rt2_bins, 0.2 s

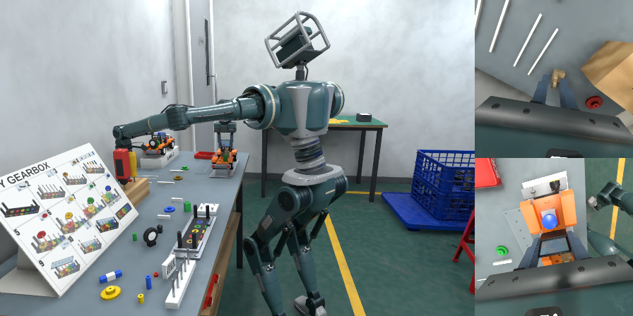R 401 133 919, 0 -1 -100, -69 -72 1, 51. L 408 654 845, 0 1 -100, -93 36 0, 22. Base. Camera -887 1035 1298, 77 -58 -27, -61 -80 -1

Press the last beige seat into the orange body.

0 127 128 119 128 128 128 158 128 128 121 128 128 128 254 128 128 128
